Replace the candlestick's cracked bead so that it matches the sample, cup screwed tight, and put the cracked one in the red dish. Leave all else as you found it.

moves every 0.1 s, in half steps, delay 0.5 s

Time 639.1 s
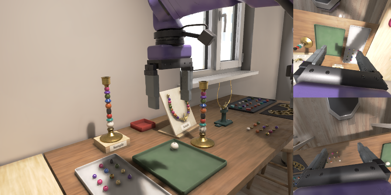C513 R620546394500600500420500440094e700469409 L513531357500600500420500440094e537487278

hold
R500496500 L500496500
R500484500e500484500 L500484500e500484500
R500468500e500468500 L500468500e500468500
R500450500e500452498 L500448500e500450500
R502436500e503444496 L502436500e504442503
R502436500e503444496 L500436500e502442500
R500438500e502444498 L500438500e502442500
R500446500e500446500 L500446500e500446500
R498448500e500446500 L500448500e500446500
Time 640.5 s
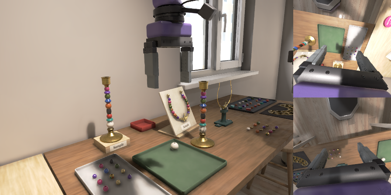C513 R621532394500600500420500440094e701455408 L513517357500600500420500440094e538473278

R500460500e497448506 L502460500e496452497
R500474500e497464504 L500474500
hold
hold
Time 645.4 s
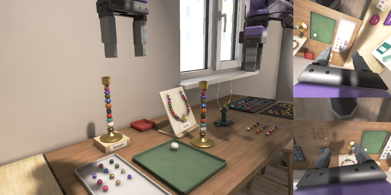C513 R586519405498600503443501418060e652470456 L491503352500600500424500435060e527458278

R468552498536410505500e469562502 L581528587502596498500
R468552498538410503500e470562498 L581528589502596500500
R468550498540412501500e472562496 L581528589500596500500
R468550498542414499500e474560495 L579526589500596500500
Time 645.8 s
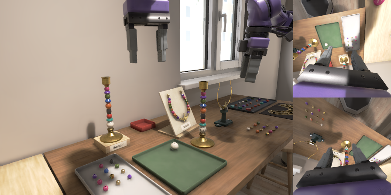C513 R581527405488599511482509402060e648477457 L502507364499600499404499474060e525459284

R468550498547416496500e475560493 L581526587500594498500e496516558
R468552498549416494500e477560491 L579528587502594498500e501526589
R468550498551418493500e477556489 L579528587502594498500e504532593
R468550498554420491500e481552487 L579528589500596500500e509538598
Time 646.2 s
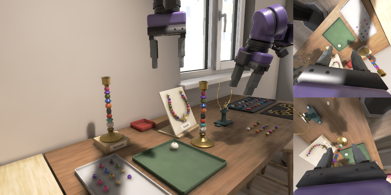C513 R576535405476595521532528410060e643487458 L515511379500600500404500529060e522460295

R470550500556422489500e483546488 L577526587502594500500e516536597
R470550500558424487500e483538488 L574526582502588500500e520536591
R471550502560426486500e485530488 L562520567502572500500e519532573
R473550503562428486500e484522486 L544516548502552500500
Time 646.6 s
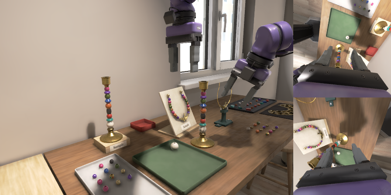C513 R571544405465589530570546445060e638497456 L529516393500600500433500574060e522463310

R473550507567430484500e483508490 L525508527502530500500
R475550509567432483500e479500487
R476548511569436481500e476492487
R478546511565442480500e476490487
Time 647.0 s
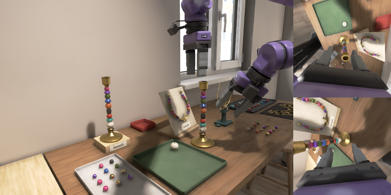C513 R565552405454580539586551497060e635505454 L542520408500600499481501598060e524469326

R485538510557454483500e476490487 L500500500500500500500
R489528509542468487500e481494489
R493516505525482491500
hold
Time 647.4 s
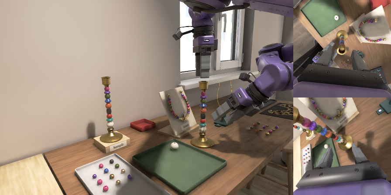C513 R561561406444569545581534548060e632508452 L548522414500600500505500600060e526472333

hold
hold
R482506516 L502502498500524500500
R464516532 L504504499500550500500
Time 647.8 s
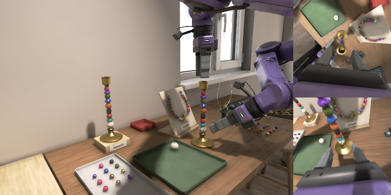C513 R557568407436558550563503577060e628506450 L548522414500600500506500600060e526472333

R448536546e496498497 L506510499500582500500
R445554547e493510493 L504514499500604500500
R461558533e495520493 L504516499500618500500
R480552518 L502518498500622500500
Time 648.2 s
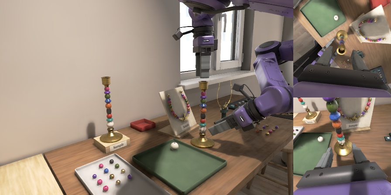C513 R557569408436557551562499579060e627506450 L548522414500600500506500600060e526472333

R496540503 L502518498500622500500e491562509
R500530500 L502518498500622500500e493562507
L502518500500624500500e497562510
R504518503 L500520502500624500500e500562512
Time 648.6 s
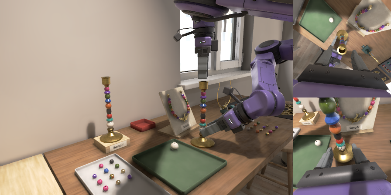C513 R549575415436557551562499578060e626507449 L549524414500600500550500587060e524478334

L497520504500624500500e502562512
L497520504500624500500e505560511
L498520502500620500500e505558507
L498518502500612500500e507552507
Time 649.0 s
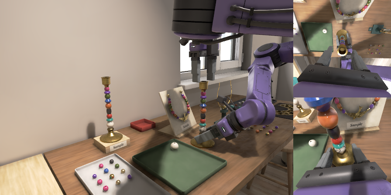C513 R547580416435556551562500579061e625509448 L549527414500600500594500534060e523488336

L498514502500592498500e507542507
L497512504500568500500e507530507
L497508504500540500500e504518503
Le503508504
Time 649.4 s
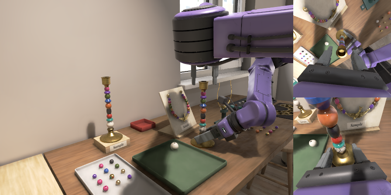C513 R547580416434556551561500579061e625509448 L549530414500600500593500464060e524498337

hold
hold
hold
hold
